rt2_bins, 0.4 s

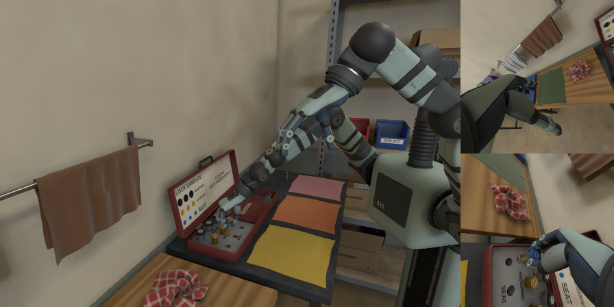R 627 -108 117, 8 -6 -100, 99 16 7, 11, tips 12 25 104, 20 48 105, 6 49 106, -8 36 47. L 520 214 472, 0 0 -100, -100 0 0, 81, tips 13 10 103, 18 -89 104, 3 -89 105, -11 -90 102. Base. Camera 734 672 616, -14 -94 -30, -99 16 -2

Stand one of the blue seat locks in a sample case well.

0 129 129 104 129 129 128 255 128 128 128 128 128 128 128 128 128 128 128 128 128 128 128 128 128 128 0 128 128 128 128 128 128 128 128 128 128 128 128 128 128 128
